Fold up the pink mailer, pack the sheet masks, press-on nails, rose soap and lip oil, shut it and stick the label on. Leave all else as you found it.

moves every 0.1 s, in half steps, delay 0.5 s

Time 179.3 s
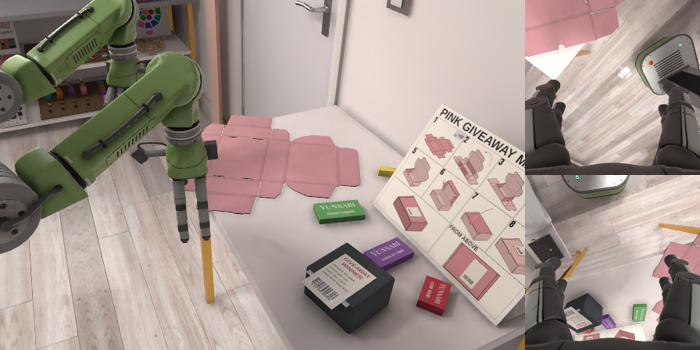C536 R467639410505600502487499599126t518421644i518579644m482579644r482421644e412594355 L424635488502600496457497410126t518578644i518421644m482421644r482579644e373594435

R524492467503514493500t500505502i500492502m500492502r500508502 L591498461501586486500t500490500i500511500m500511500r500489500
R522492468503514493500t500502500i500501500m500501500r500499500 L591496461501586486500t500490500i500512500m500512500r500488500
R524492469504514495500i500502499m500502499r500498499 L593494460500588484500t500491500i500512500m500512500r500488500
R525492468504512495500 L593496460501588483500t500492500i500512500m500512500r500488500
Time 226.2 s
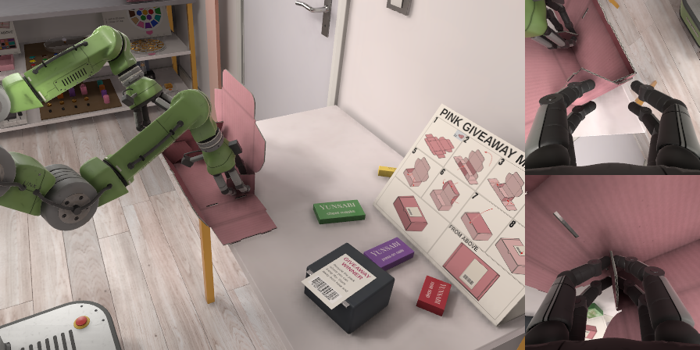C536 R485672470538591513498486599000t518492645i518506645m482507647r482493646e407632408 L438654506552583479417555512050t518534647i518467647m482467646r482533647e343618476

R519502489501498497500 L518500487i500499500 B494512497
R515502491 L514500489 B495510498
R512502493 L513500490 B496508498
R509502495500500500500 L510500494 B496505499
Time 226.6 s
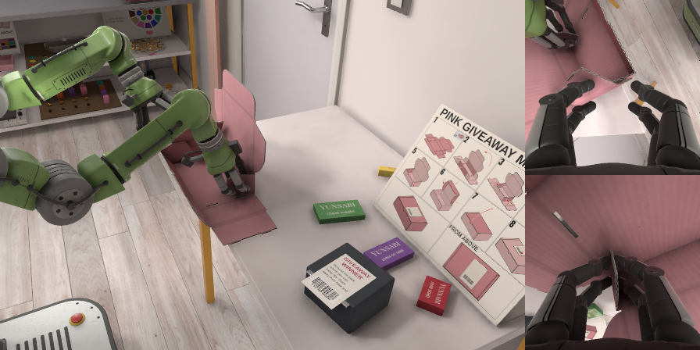C536 R485672469538591513498486599000t518492645i518506645m482507647r482493646e405632411 L438654506552583478417555512051t518534647i518467647m482467646r482533647e341618480

R504502495 L506500494 B498503499
R501502497
hold
Li500499500
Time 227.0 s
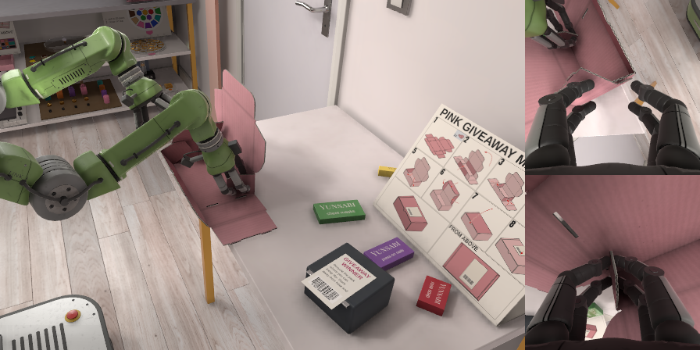C536 R485672469539591514498486599000t518492645i518506645m482507647r482493646e402631414 L438654506552583478417555512051t518534647i518466647m482467646r482533647e339618484

hold
hold
R499506498500500500500 L499498498
R499514498 L500502496
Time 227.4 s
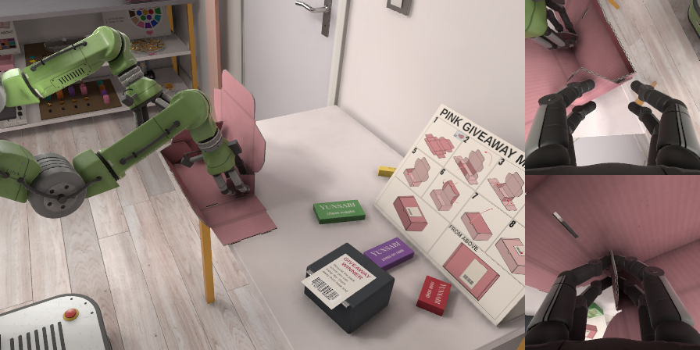C536 R485672469539591513498486599000t518492645i518506645m482507647r482493646e401631415 L438654506552583478417555512051t518534647i518467647m482467646r482533647e338618486

R499522498 L497514476500492496500
R499528498 L497526460501490490500
R499530498 L513526471501504495500
L534520494504522502500
L545516505506528506500i500501501
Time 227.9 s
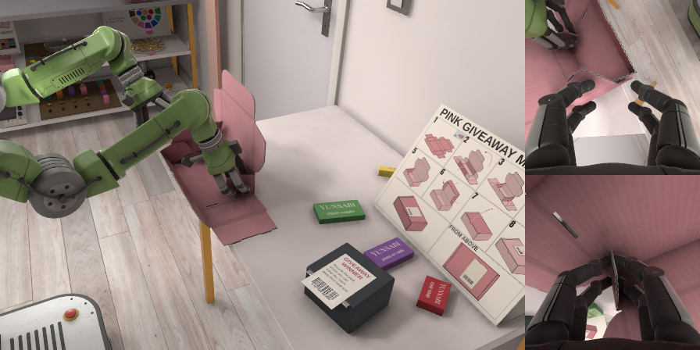C536 R485672469539591513498486599000t518492645i518506645m482507647r482493646e401631415 L438654506552583478417555512051t518534647i518467646m482467646r482533647e338618486

L546514507508526509500
L533512504516514514500
L520510497523500519500t500499499i500501500
L512510493527492521500t500498499
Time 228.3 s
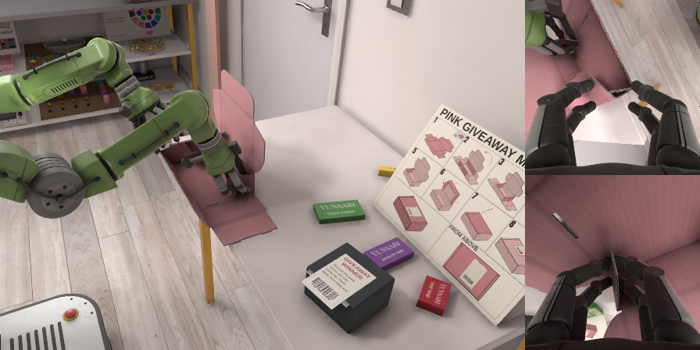C536 R485672469540591514497486599000t517493644i518507645m482508647r482494646e402631415 L439658500555581478419558512052t518534647i518466646m482467646r482533647e334620483

L510510494529490520500
L509512492529490517500
L509514492531492516500
L508518490531492516500t500497500
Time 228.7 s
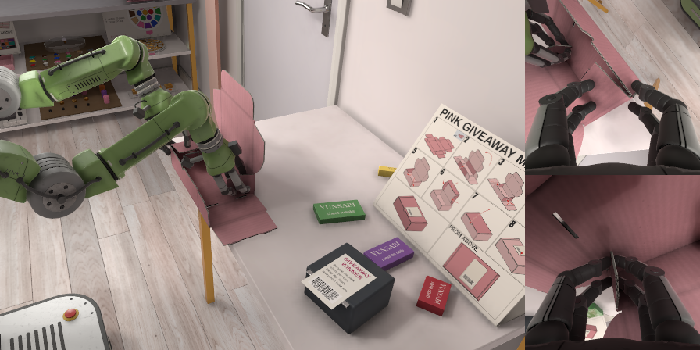C536 R485672469539591514497486599000t518493644i518507645m482507647r482494646e402631415 L446661501544587478418549529052t518534647i518467647m482467646r482533647e347619488

L506518491528494516500m500500501
L506512494517496508500
L504508500507498503500
Lt500498500m500501501
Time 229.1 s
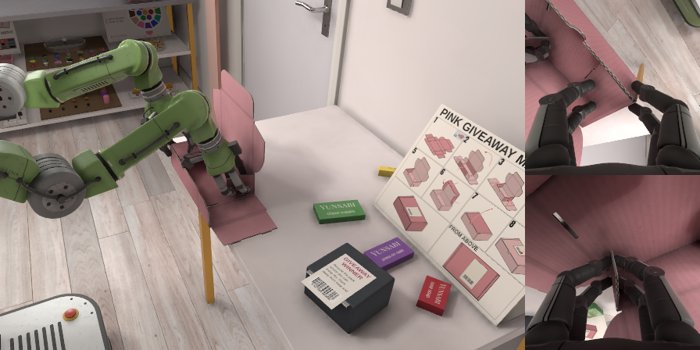C536 R485672469539591514497486599000t518493644i518507645m482508647r482494646e402631415 L447662500532595500410531532051t518534646i518467647m482467646r482533647e352617486

hold
Rt501507498i500485493m500481491r500516492 L502508503498500504500t500499500i500502500m500503500r500498500
Rt501514493i500474485m500471482r500527484 L502516503494500509500t500494499i500508498m500508498r500492498
Rt501520489i500467478m500463475r500534477 L503524505489502516500t500488497i500517496m500517496r500483496
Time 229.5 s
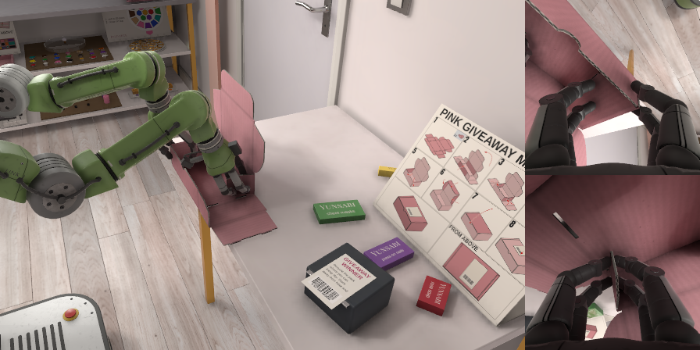C536 R485672469539591514497486599000t518493644i518507645m482508647r482494646e402631415 L447664498525595517407518533050t519533646i518467647m482466646r482533647e356616483

Rt501520489i500467478m500463474r500534477 L503528505487502522500t500484496i500520494m500522494r500480494
L503530505487500522500t500490498i500511497m500517496r500486497
L507530503489500521500t499495499i500500501m500507499r500493499
L508530502489500521500t499495499i500498501r500492499
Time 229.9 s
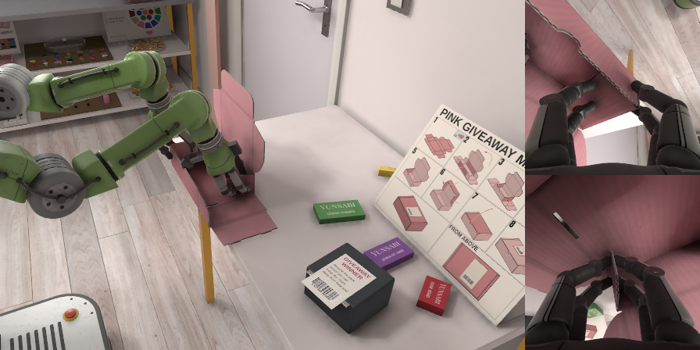C536 R485672469539591514497486599000t518493644i518506645m482507647r482494646e402631415 L447664498524596517407517533049t519533646i518468647m482467647r482532647e357616483

L505528504t499491498i500504499m500510498r500486497
L502520503i500507498m500515496r500484496
L498518504t500489497i500507497r500483495
L498518504496498500500t500489497i500505498m500517495r500482495
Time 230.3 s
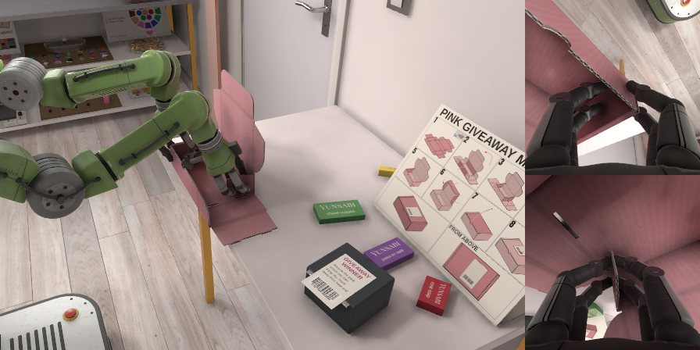C536 R485672469539591514497486599000t518493643i518506645m482507646r482495645e402631415 L447668499510599509406506534024t519526645i518486642m482479643r482524644e364613485

L498518504t500489497i500504498m500520494r500481494
L498518504t499489497i500503499m500522493r500481494
L498518504498496501500t499489497i500503499m500524492r500481494
L496518505t499489496i500503499m500526490r500480493
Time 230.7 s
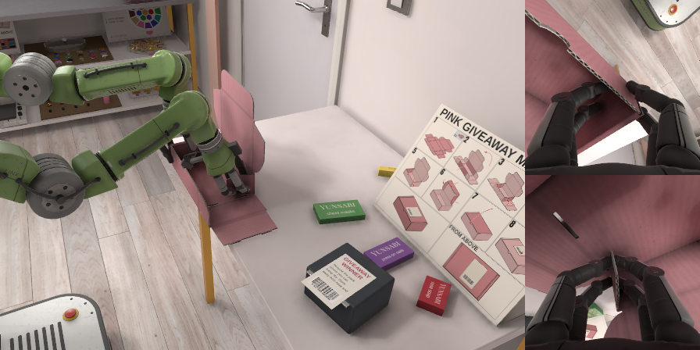C536 R485672469539591514497486599000t518493643i518506645m482507646r482495645e402631415 L447670499503600506406501534020t519525645i518489642m482476644r482524645e369610487

L496518505497496502500t500489496i500504498m500528489r500479492
L496516505t500489496i500504498m500530488r500479492
L496516505497496502500m500531487r500479492
L496516505t499489496i500504498m500533486r500478491
